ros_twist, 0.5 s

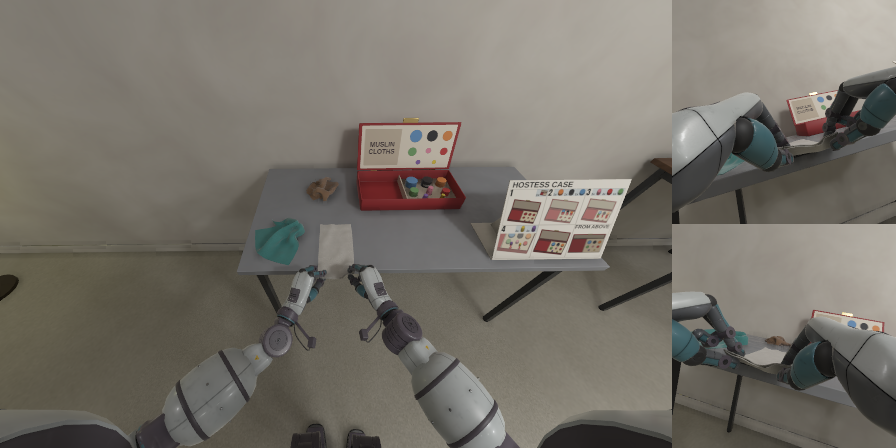R 523 -56 18, 58 46 -67, 76 0 65, 0, tips 22 55 153, 24 76 155, 9 55 82. L 523 49 28, 70 -46 -54, -61 -1 -79, 0, tips 21 -43 155, 25 -63 154, 8 -56 80. Base. Head 0 48. Camera 127 0 732, 67 0 -74, 0 -100 0

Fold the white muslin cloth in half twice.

right_twist: {linear: {x: 0.003, y: 0.000, z: 0.021}, angular: {x: -0.02, y: 0.04, z: -0.02}}
right_gripper: {position: 0.000}
right_thumb: {thumb_x: 0.000, thumb_y: 0.000, thumb_z: 0.000}
right_index: {index_x: 0.000, index_y: 0.000, index_z: 0.000}
right_middle: {middle_x: 0.000, middle_y: 0.000, middle_z: 0.000}
left_twist: {linear: {x: 0.002, y: 0.000, z: 0.011}, angular: {x: 0.01, y: 0.08, z: 0.02}}
left_gripper: {position: 0.000}
left_thumb: {thumb_x: 0.000, thumb_y: 0.000, thumb_z: 0.000}
left_index: {index_x: 0.000, index_y: 0.000, index_z: 0.000}
left_middle: {middle_x: 0.000, middle_y: 0.000, middle_z: 0.000}
cmd_vel: {linear: {x: 0.000, y: 0.000}, angular: {z: 0.000}}
head: {pan: 0.00, tilt: 0.00}
